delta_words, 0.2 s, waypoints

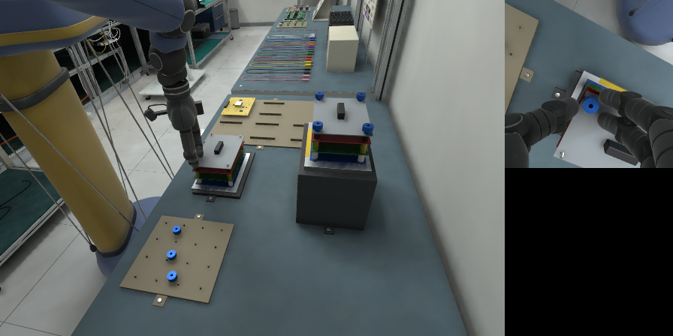R -188 430 603, 1 100 1, -19 0 98, 22, tips 0 -23 177, 15 21 178, -15 22 178. Base. Camera 538, -4 62 78, 100 7 0

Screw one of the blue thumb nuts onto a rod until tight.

R right 4 away 3 ccw 24 open 1t500500500i500500500m500500500 B500500500
